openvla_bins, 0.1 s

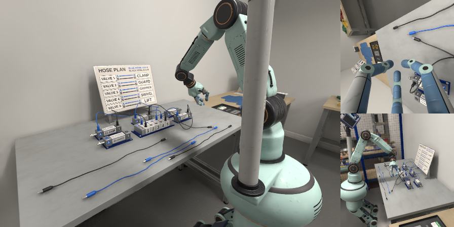R 209 -79 1040, 58 58 58, -81 47 34, 21, tips 0 -18 146, 16 10 147, -16 9 147. Base. Camera 1321, 3 -93 -36

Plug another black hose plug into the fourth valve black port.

128 128 128 128 128 128 37 128 128 128 128 128 128 128 128 128 124 138 128
